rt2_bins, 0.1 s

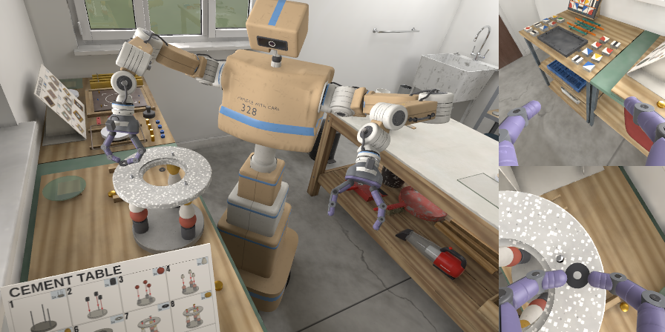R 566 -294 1084, 36 9 -93, 24 -97 0, 21, tips 0 -24 130, 0 14 131. L 516 382 1103, 81 0 -58, 0 -100 0, 98, tips 0 58 146, 0 -57 146. Base. Camera 1132 276 1634, -78 -24 -59, -35 93 8

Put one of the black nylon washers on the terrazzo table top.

0 128 129 128 128 128 128 242 128 128 128 128 128 128 128 128 128 128 128 128 56 128 128 128 128 128 128 128 128 128
